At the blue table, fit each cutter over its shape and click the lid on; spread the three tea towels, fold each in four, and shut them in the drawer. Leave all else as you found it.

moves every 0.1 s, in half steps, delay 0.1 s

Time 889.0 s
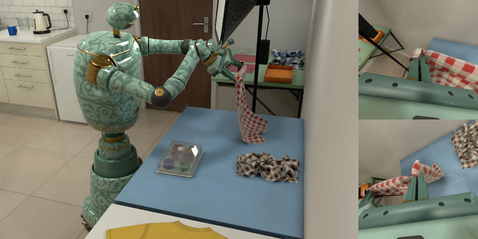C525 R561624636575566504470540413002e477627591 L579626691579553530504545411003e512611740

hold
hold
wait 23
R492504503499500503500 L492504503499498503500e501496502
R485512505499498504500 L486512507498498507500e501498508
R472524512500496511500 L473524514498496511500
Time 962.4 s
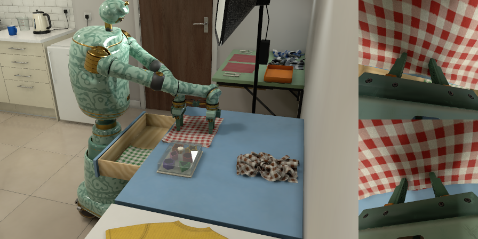C525 R539707664500600500527500596051e470631655 L497707677500600500473500404051e466640741

hold
hold
L500506500
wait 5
L500508502
hold
hold
L500506500
hold
R498508500
L500508500
hold
hold
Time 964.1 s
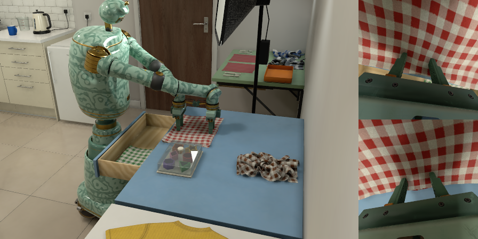C525 R539707664500600500527500596051e470631656 L497707677500600500473500404051e466640741

hold
L500506502
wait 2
L500508500
R498506500500500500495 L500508500500500500495
hold
R500508498
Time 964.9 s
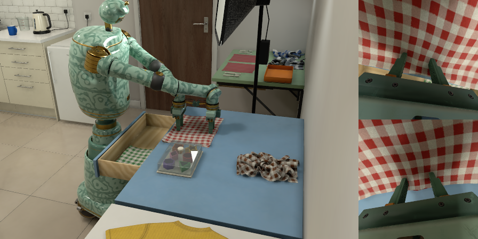C525 R539707664500600500527500596046e470631655 L497707677500600500473500404047e466640741

L500506502
hold
hold
L500508502
hold
R498508499500500502495 L500508502500500500495
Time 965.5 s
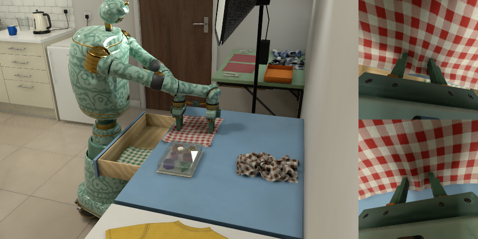C525 R539707664500600500527500596046e470631656 L497707677500600500473500404046e466640741

hold
hold
R498506500502500500500
R498508500502500500495 L500508500500498500495
hold
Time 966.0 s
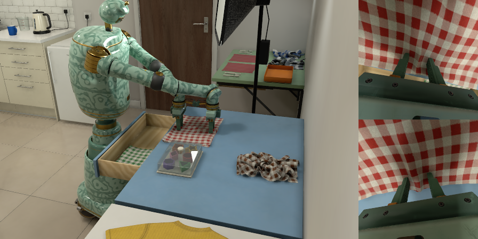C525 R539707664501600500527500596036e470631656 L497707677500600500473500404037e467640741

R498508500500500502495 L500506502500500500495
hold
R498508500500500500496 L500508500500500500495
hold
R498506499502500501497
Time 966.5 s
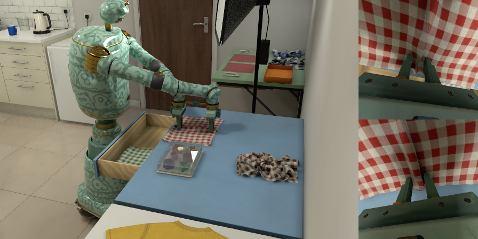C525 R539707664501600499527500596028e470631656 L497707677500600500473500404027e467640741

hold
R498508500500500500497 L500506502500500500495
hold
R498508500500500502495 L500508502500500500495
hold
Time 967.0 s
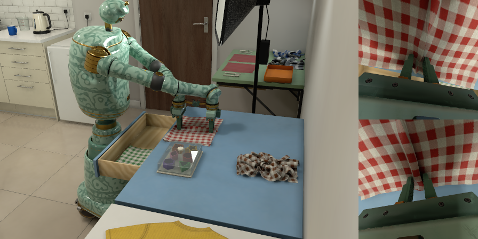C525 R539707664501600500527500596018e470631655 L497707677501600500473500404018e467640741

R498508500500500500495 L500508500500500502495
hold
R498506500502500501496 L500506500500500500495
R498508500
hold
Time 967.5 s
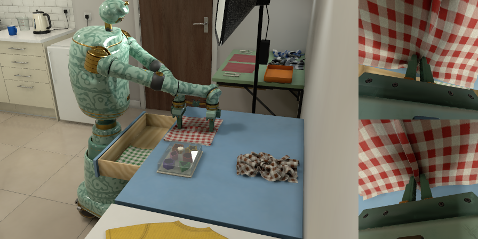C525 R540707664500600500527500596011e470631656 L497707677500600500473500404009e467640741

R496508501500500500500
R498508500500500500497
hold
hold
R498506500500500502495 L500506500500500500495
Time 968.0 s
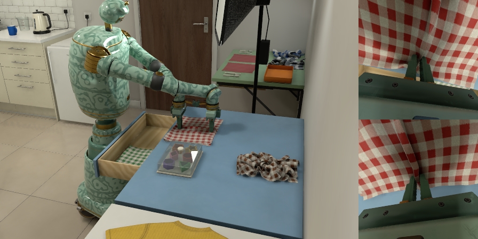C525 R539707664501600500527500596010e470631655 L497707677500600500473500404009e467640741

R498506500500500502495
L498506500
R498504500 L498504500500500502500
hold
hold
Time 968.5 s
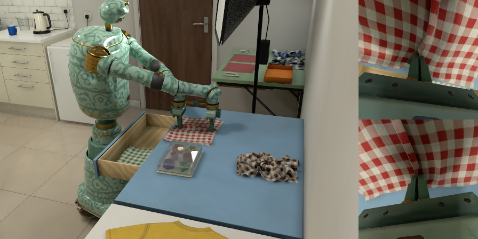C525 R539707664500600500527500596004e471631656 L497707677501600500473500404003e467640741

hold
R498502500 L496502501
R498498500 L496498501
R498492500 L498492500
R498484500 L498486500
R498476500 L498480500
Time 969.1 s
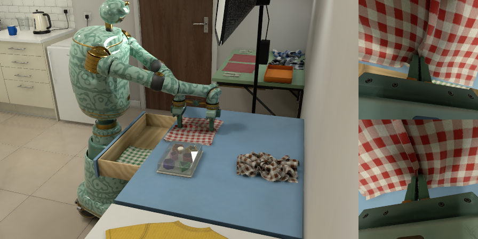C525 R539705664500600500527500596004e470631654 L497706677500600500473500404003e467640742

R498474499 L498474500
R498474500 L498474500
R498474500 L498474500
R498474500 L500474500
R498474500 L500474500
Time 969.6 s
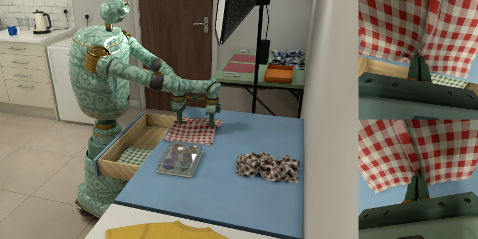C525 R539699664500600500527500596004e470628648 L497699677500600500473500404003e469639743

R498478500 L498478500500500502500
R498484500 L498484500
R500488500 L498490500
R500492500 L500494500
L500496500
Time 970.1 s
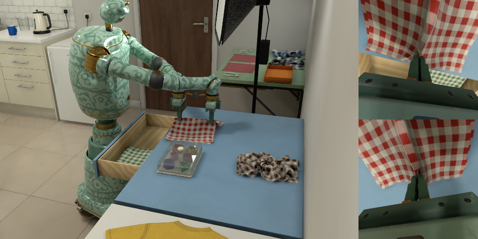C525 R539694664500600500527500596004e470626646 L497695677499600500473500404003e470637744

hold
hold
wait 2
R498494500 L497496503500502500500
R496488499500502500500 L497490505
R492480500500506498500 L496480507500504500500
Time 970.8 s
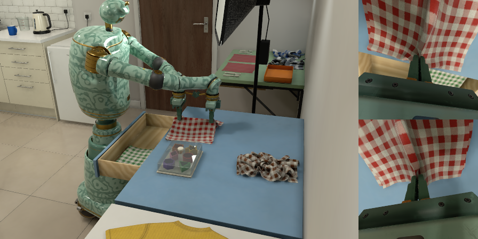C525 R539693664500600500528500596004e470626646 L497694677499600500472500404003e470637744

R489472499500508498500 L494470510500508500500
R487464499500508500500 L491464513500510498500
R485460500500510500500 L491462515500510498500
R485460498500512500500 L491462515500510500500
R483462498500510502500 L491462515502510500500
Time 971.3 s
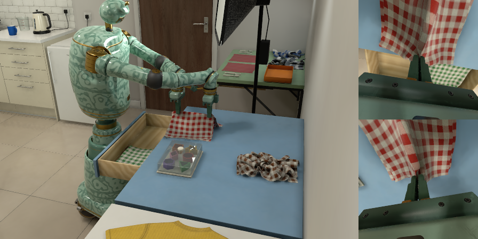C525 R536684664501600500536500593004e468623638 L495685680501600499465500406003e474636749

R483464498500512502500e496474476 L491462515502512500500
R483466498500514500500 L492464517500514502500
R481466499500514500500 L492468517500516502500
R481468499500516500500 L492470518500516500500
R481470497500516502500 L490470519500516500500
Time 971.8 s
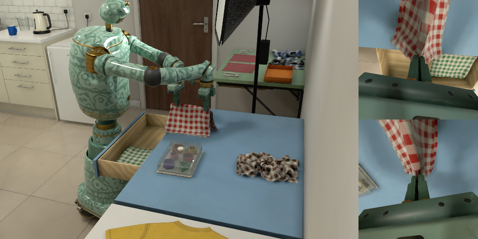C525 R531675663501600500547500588004e467617631 L493676684500600500453500412003e478632754

R479470499500516502500 L492470518500516500500
R479470497498516500500 L492470518502516500500
R481470499498514500500 L492470518502516501500
R483476498500512502500 L492474517500512502500
R487480499500510500500 L495480512500510500500
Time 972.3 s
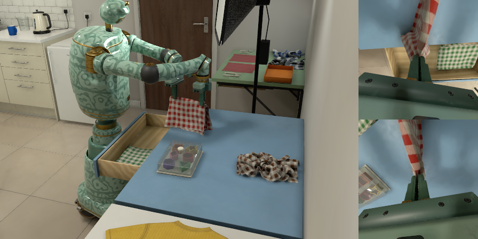C525 R526667663501600500559500581004e464611626 L491668689500600500440500420003e482628759

R492486500500508500500 L496488507
R494490500 L497492505500504500500
R496496499500502500500
R498498500
hold
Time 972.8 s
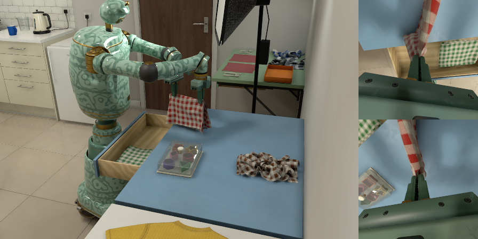C525 R525664662501600500563500577004e463609624 L491665691500600499437500423003e483626761

hold
L498498500
hold
hold
hold
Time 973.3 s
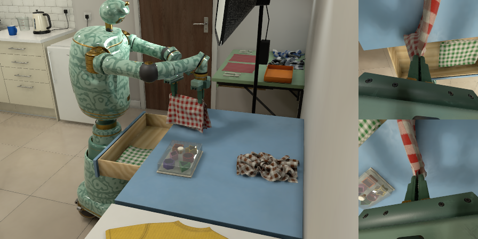C525 R525664662501600500563500577004e463609624 L491665691500600499437500423003e483626761

hold
hold
hold
hold
hold
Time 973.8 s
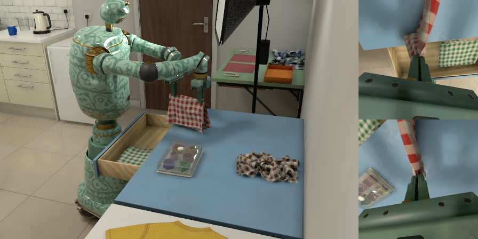C525 R525664662501600500563500577004e463609624 L491665691500600499437500422003e483626761

hold
hold
hold
R496498501500502500500 L499498502500502500500
R492498502500506500500 L497498505502506500500
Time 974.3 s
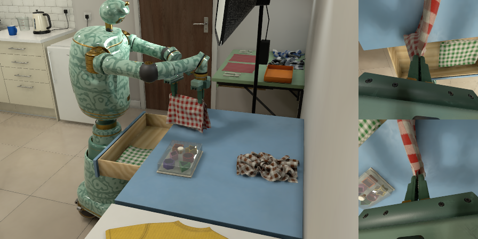C525 R525664663500600500563500577004e463609624 L491665691500600500437500423003e483626761

R486498502502510500500 L496498509502510500500
R480496501501514498500 L497496513501512498500
R476496502501516498500 L496496517501516498500
R472496505501518498500 L497496519501520498500
R472496505502520500500 L497496519501520498500
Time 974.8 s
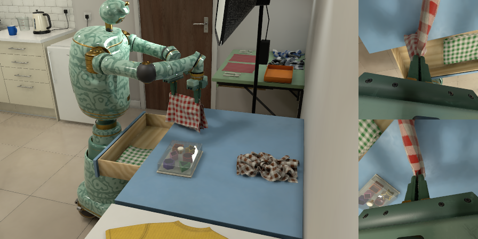C525 R520664663502600501572498569004e461608620 L490664694502600501428502431003e484626763

R472494503502520500500 L495496520504518499500
R472494503501520498500 L495496520504518499500
R472496503501520498500 L497494519501520498500e500508515
R472496503502520500500 L495496520501520498500
R472496505502520500500 L495496520503520497500
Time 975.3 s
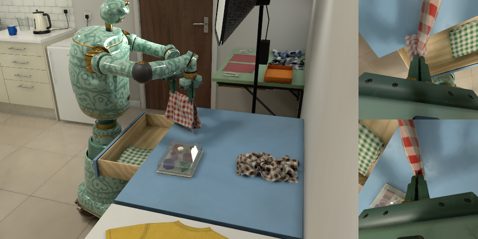C525 R513663664505600502584495554004e457606615 L489663699504600502416504445003e485627768

R472496505501518498500 L497496519503520497500
R472496503501518498500 L497494519501518498500
R472496503502520500500 L495496520501518498500e507486521
R470494506502520500500 L495496520503520497500
R470496506501520498500 L496496517503520497500
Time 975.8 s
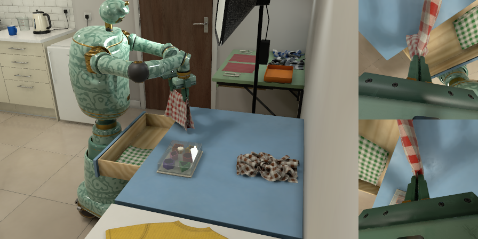C525 R505662665507600503592493538004e453605611 L489663705507600503408508462003e486626773

R470498506501520498500 L496496517502520500500
R470498506501520498500 L494498516501520498500
R469498508501518498500 L496500516501518496500
R468500510499518496500 L495500514501518496500
R466500511499520496500 L495500514501518496500e504494517
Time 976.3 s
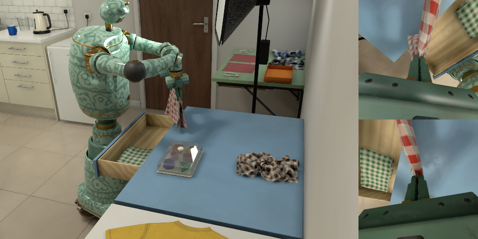C525 R497662667510599502597489520004e449603607 L488662709510599502403510479003e486626777

R466500511499520496500 L495500514501518496500e504494517
R466502513501518496500 L495500512501520496500
R466502513501518496500 L495502512501520496500
R466500511499520496500 L495502512501518496500
R466500511499520496500 L493500512499518496500
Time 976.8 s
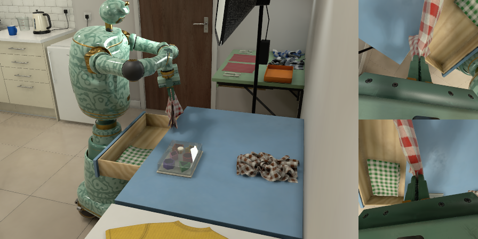C525 R488662671515599500599485502004e448601606 L486663713515599500401515498003e487627781

R466502511499520496500 L493500512499520496500
R466502511501520496500 L495502512501520496500
R468502510501518496500 L495502512501518496500e500498516
R468504510500518498500 L495504512501518496500e501498518
R468508512499518496500 L495506512501518496500
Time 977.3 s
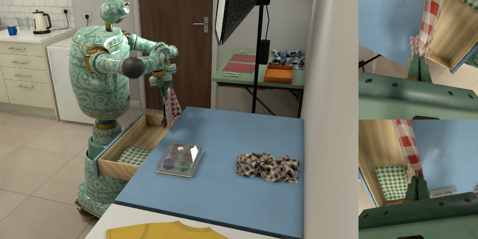C525 R479663674519598497597481484004e448599607 L485663716518598497403519516003e486629785

R472516511499516494500 L492514510501516496500
R476524510499512494500 L492522510499514494500
R478534510499508494500 L492534508498510492500
R480540509499506494500 L492542508498506492500
R484546508498506492500 L491546506498506492500e471560514
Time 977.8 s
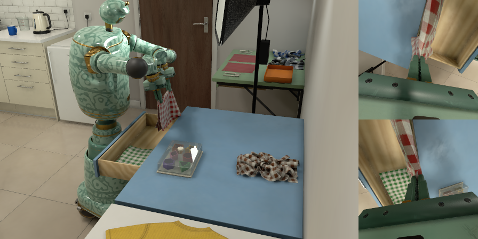C525 R472670677523597493593476473004e452600610 L483670719523597494407524528003e484636790

R484546508498506492500 L491548506498506492500
R485540508499504494500 L493542506498504492500
R489530505499504494500 L495532505499504494500
R493520504 L497520503499502496500
R496512501 L496512501
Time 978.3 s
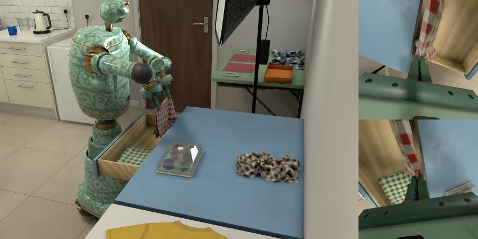C525 R469681679529595490590470469004e456607614 L482681720529595491410530532003e476649793

R498504500 L498506500500500498500
hold
hold
R500500500500500498500
hold
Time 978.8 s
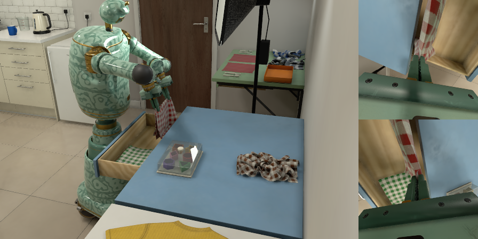C525 R468682679529595490590470469004e457609615 L481682720530595490410531531003e475651794

hold
R498498500
hold
hold
hold
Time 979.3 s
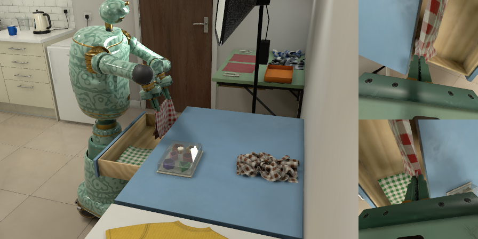C525 R468682679529595490590469469004e457609615 L481682720530595490410531531003e475651793

hold
hold
hold
hold
hold
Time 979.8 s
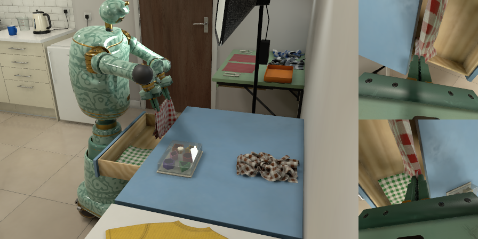C525 R468682679529595490590469469004e457609615 L481682720530595490410531531003e475651793

hold
hold
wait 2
R502502500 L502500500
R503504497500502498500 L504504499499500496500
R507508496499502494500 L508508498497500495500
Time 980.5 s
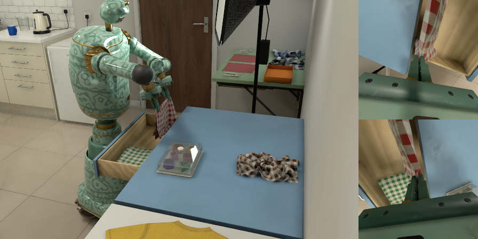C525 R469682679530595490590469469004e457609615 L482683720530595490410531531003e475651793

R512512497498500490500 L512512497496500493500e480528503
R515514496497500488500 L515516494495500489500
R517516494495500489500 L517518494497502486500
R517518494495500487500 L519516493497502486500
R517518494497500486500 L517518494495500489500
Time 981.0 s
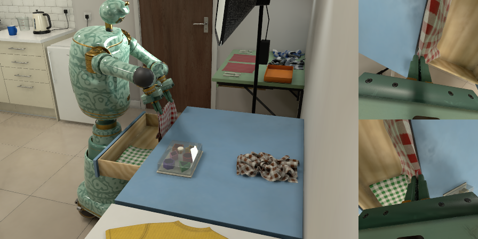C525 R473686677538592487587460470004e457612616 L486687719538591487414540531003e470658794

R517518494497500486500 L517518496495500489500
R517518494497502488500 L517518496495500487500
R517520494495502489500 L517518494495500487500e485514508
R515522494495500489500 L515520494495500489500
R512524497498500490500 L511524495498500490500
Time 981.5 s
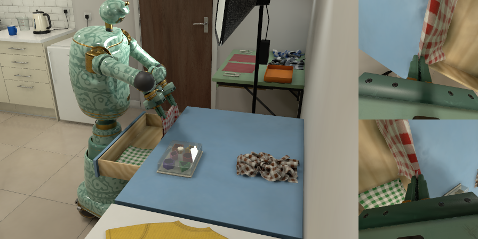C525 R477692676548586483581449471004e458618617 L491693717548586483419551529003e466661796

R508528498499500494500 L508528498498500492500
R503530497499500496500 L502530500
R498528500499500496500 L498530500500500498500
R489524505500500500500 L490524502500500500500
R479520507501500506500 L481520507501500504500
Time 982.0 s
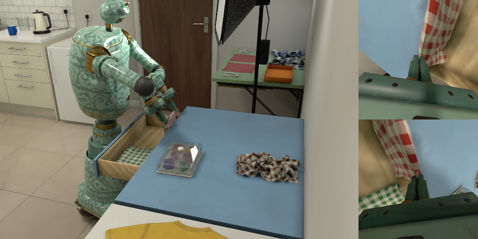C525 R479700675552583482579445472004e458624619 L492701716552584482421555528003e464663798

R471518509504500509500 L473518509502500508500
R470516510504500509500 L468516510503500512500
R468514510503500512500 L466514511503500512500
R466512511503500512500 L468512512505500511500
R466510511505500511500 L468512512505500513500
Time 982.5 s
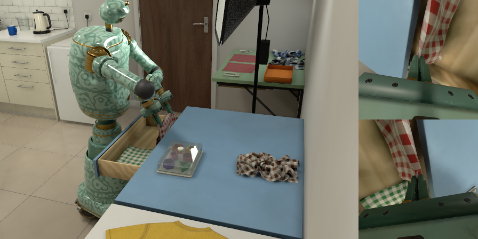C525 R471705678544588484583453470004e457628620 L484705719544588484417547529003e461666799

R468512510505500513500e501502504 L468512510503500514500
R468514510503500512500 L468514510503500512500
R470516510502500510500 L468518510504500509500
R468518510502500510500 L470518510504500509500
R470518510502500510500 L471518509504500507500
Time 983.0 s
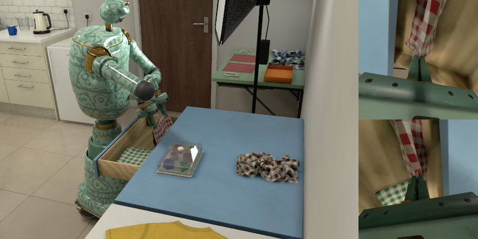C525 R462709681535593488588463469004e457631621 L475710722535593488412537531003e458668800

R472520511504500509500 L470520512502500508500
R471520509504500507500 L470520512502500508500
R470520510502500508500 L471522509502500508500
R471520509502500508500 L471522509502500508500
R473522509501500506500 L473522509504500507500
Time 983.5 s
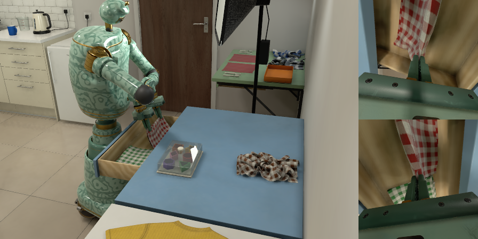C525 R454714684527596490590471468004e456636623 L467715725528595490410530532003e455670802

R473524509501500506500 L475524508503500505500
R475524508503500505500 L475524508501500506500
R475522508503500505500 L475524508501500506500
R473522509501500506500 L473524509501500506500
R473522509501500506500 L473522509501500506500
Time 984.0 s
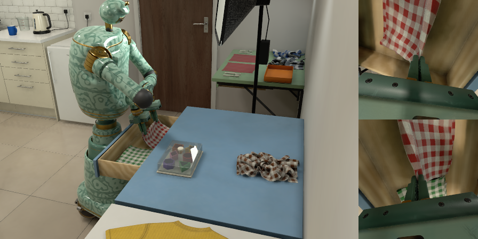C525 R447721686522597492592476468004e454642625 L460722728523597492408524532003e451672804

R473522509 L473522509
R473520509 L473520509500500502500
R475516508500500502500 L477516508
R483512506e488518503 L483512506500500502500
R489508505e483518496 L489510505
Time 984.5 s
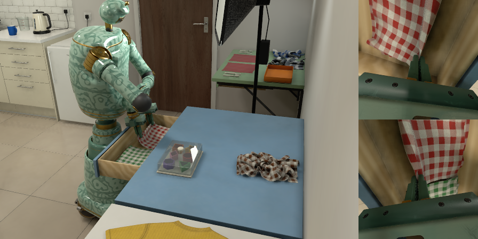C525 R440727689520598493592479468004e452648628 L454727730520598492408521532003e447673806

R492506502e484514494 L492506502
Re490508494
hold
hold
R496498501500500500505 L496498501500500500507
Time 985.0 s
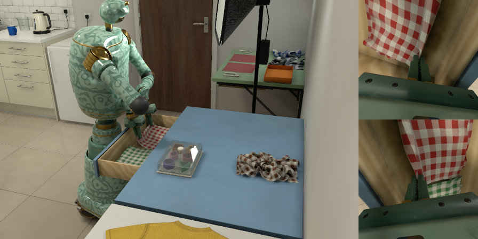C525 R439728689520598493592479467004e449651627 L452729730519598493408521532003e446673806

R494498501500500500511 L494500501502500500513
R492498502 L491500504
R491498504 L490498502
L494496501e481508505
L498498500e460518504
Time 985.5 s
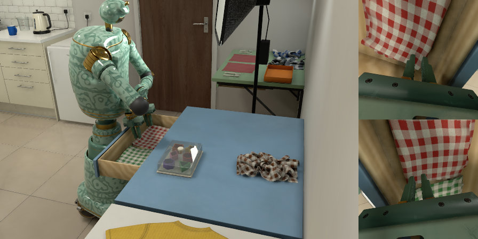C525 R437727690520598493592479468015e449652628 L451728731520598494408521533016e445674806

Le447524501
L500500500500500498500e446522499
Re511490503 Le461514500
Re524482514
R498500500500500500505e537474522 L500498502500500500505
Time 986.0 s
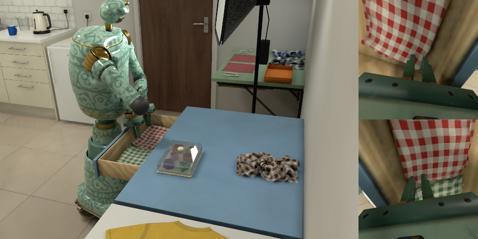C525 R437727690520598493592479467015e449651628 L450728731520598493408521533016e434679806

R496496501e525480518 L499496502
R492492502e510492508 L493494504
R490486502500500502500e509492504 L488486503
R490480502501500504500e516484504 L490478502500500502500e480508495
R494470501502500508500e516474498 L496470501502500508500e478510487
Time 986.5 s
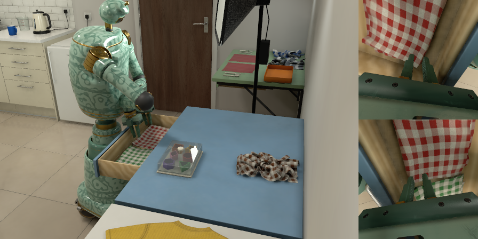C525 R436725690519598494592480467020e455647632 L449726732519598493408521533021e433679807

R496462501505500511500e506474482 L499464502505500511500e489508480
R500462498508500515500e489476457 L500458500505500513500e506506476
R501464496513500519496e481470443 L502454500506500515500e513504470
R500468492520500520500e472462431 L511450503500500516500
R495474487525500518495 L521448511491500515506e533488508
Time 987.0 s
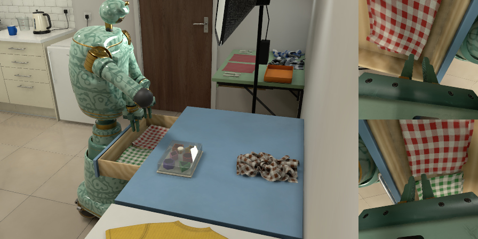C525 R436716690507600500594493467016e455640625 L449716732509600496406510533021e431681802

R491478482529500515500 L529448515489502513500e565472529
R486482477531502515497 L534452518493502512503e581458535
R485486473530504513500 L536456520496500509500e580452531
R480488472532504510495 L537460517499500504500e569452526
R483492473529504507500e409474443 L530470513
